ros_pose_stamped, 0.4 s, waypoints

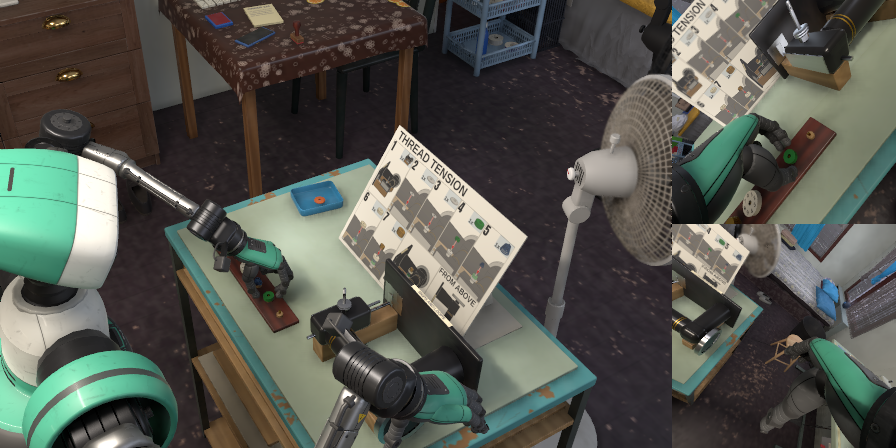R 407 -436 350, 0 0 -100, 100 0 0, 96, tips 15 -12 123, 21 106 124, 4 106 125, -13 107 122, -28 104 102. L 461 172 47, 0 -1 -100, -94 33 0, 31, tips 15 -24 125, 24 -70 125, 6 -70 125, -10 -40 66, -22 -39 59. Base. Camera -6 -906 1222, 38 66 -65, 87 -50 0
right_pose: {position: {x: 0.4067, y: -0.4362, z: 0.3498}, orientation: {x: -0.707, y: -0.707, z: 0.000, w: 0.000}}
right_gripper: {position: 0.0960}
right_thumb: {thumb_x: 0.0149, thumb_y: -0.0120, thumb_z: 0.1231}
right_index: {index_x: 0.0211, index_y: 0.1056, index_z: 0.1242}
right_middle: {middle_x: 0.0039, middle_y: 0.1063, middle_z: 0.1253}
right_ring: {ring_x: -0.0125, ring_y: 0.1067, ring_z: 0.1216}
right_little: {little_x: -0.0282, little_y: 0.1043, little_z: 0.1022}
left_pose: {position: {x: 0.4607, y: 0.1722, z: 0.0472}, orientation: {x: 0.578, y: -0.816, z: 0.002, w: 0.003}}
left_gripper: {position: 0.0312}
left_thumb: {thumb_x: 0.0149, thumb_y: -0.0238, thumb_z: 0.1246}
left_index: {index_x: 0.0235, index_y: -0.0700, index_z: 0.1253}
left_middle: {middle_x: 0.0062, middle_y: -0.0699, middle_z: 0.1252}
left_ring: {ring_x: -0.0098, ring_y: -0.0398, ring_z: 0.0659}
left_little: {little_x: -0.0217, little_y: -0.0392, little_z: 0.0592}
base: {forward: 0.0000, left: 0.0000, turn_left: 0.000}

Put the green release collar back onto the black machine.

right_pose: {position: {x: 0.4069, y: -0.4361, z: 0.3499}, orientation: {x: -0.707, y: -0.707, z: 0.000, w: 0.000}}
left_pose: {position: {x: 0.4608, y: 0.1724, z: 0.0371}, orientation: {x: 0.578, y: -0.816, z: 0.003, w: 0.002}}
left_gripper: {position: 0.0168}
left_thumb: {thumb_x: 0.0150, thumb_y: -0.0318, thumb_z: 0.1247}
left_index: {index_x: 0.0236, index_y: -0.0629, index_z: 0.1254}
left_middle: {middle_x: 0.0062, middle_y: -0.0629, middle_z: 0.1253}
left_ring: {ring_x: -0.0098, ring_y: -0.0408, ring_z: 0.0659}
left_little: {little_x: -0.0214, little_y: -0.0392, little_z: 0.0590}
base: {forward: -0.0001, left: 0.0000, turn_left: 0.000}
